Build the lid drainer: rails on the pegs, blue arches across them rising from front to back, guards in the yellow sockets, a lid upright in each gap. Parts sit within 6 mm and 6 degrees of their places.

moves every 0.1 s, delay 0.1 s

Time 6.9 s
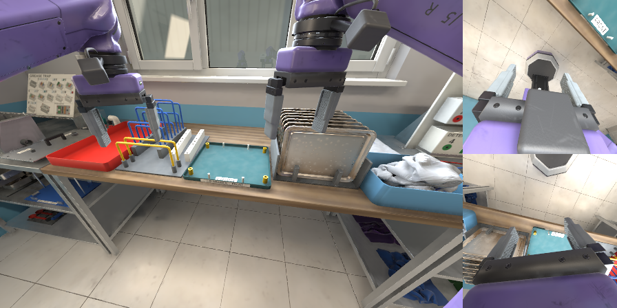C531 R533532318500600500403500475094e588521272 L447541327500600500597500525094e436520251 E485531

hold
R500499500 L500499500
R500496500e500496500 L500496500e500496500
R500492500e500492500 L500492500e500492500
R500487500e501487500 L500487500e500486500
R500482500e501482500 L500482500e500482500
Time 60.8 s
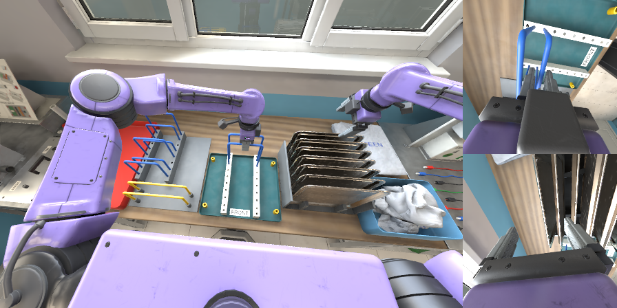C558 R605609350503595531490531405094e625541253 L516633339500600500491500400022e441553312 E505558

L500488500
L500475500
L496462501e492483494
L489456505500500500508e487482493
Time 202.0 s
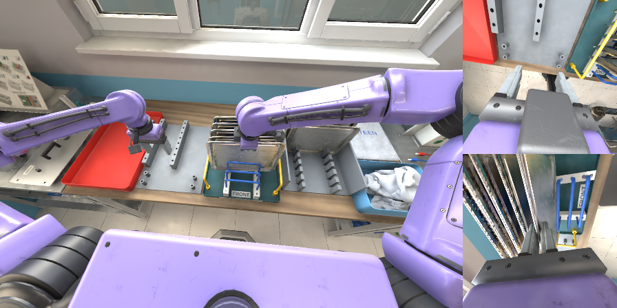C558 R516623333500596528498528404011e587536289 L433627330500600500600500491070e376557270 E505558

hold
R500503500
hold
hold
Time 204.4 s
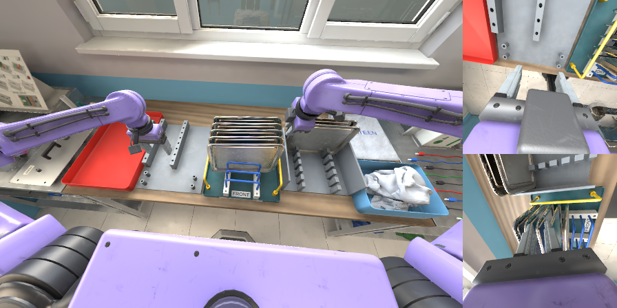C558 R561610344501596530496530405021e618544269 L433627330501600500600499491070e376557270 E505558

R570501523500502500500
R570500523501503500500
R570500523
R568500523501502499500
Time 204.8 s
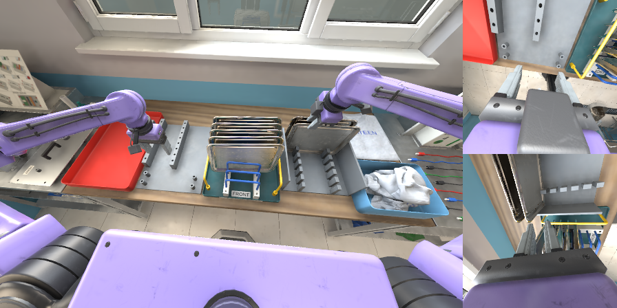C558 R583611351501595530494530405021e624550263 L433627330500600500600500491070e376557270 E505558

R565501522501502499500
R556504519501502499507e505511498
R545510516e504512500
R531517513e502512504
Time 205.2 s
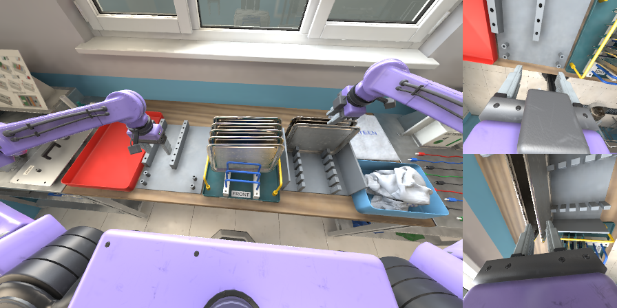C558 R602612358502595530492530405028e626553261 L433627330500600500600500491070e376557270 E505558

R519525510
R509529508
R503530506
R501525504
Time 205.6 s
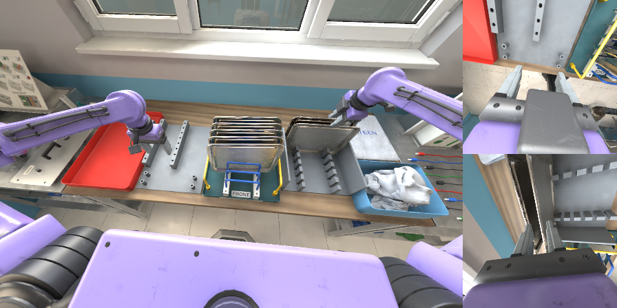C558 R607621361502595530492530405028e626556263 L433627330500600500600500491070e376557270 E505558

hold
hold
R500502500
hold
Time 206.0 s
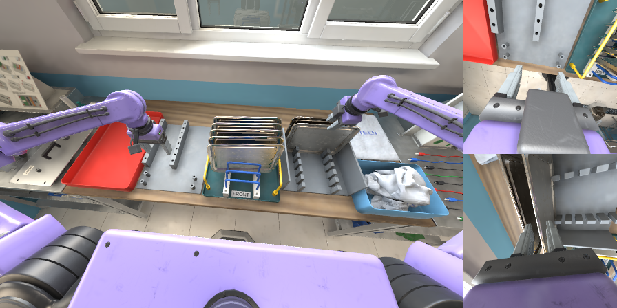C558 R607624361502595531492531405028e626557264 L433627330500600500600500491070e376557270 E505558

hold
R500511503
R501522507
R501530509
R501531510500500500492
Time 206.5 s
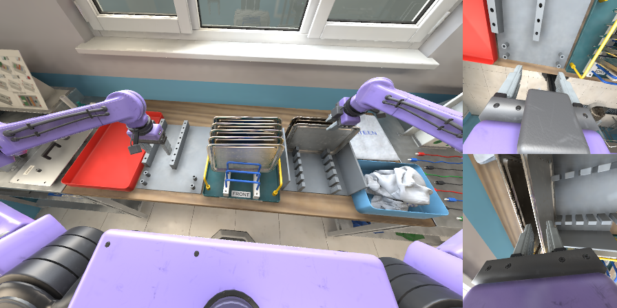C558 R607628362502595531492531405028e625558267 L433627330500600500600500491070e376557270 E505558

R501524508
R500515505
hold
hold
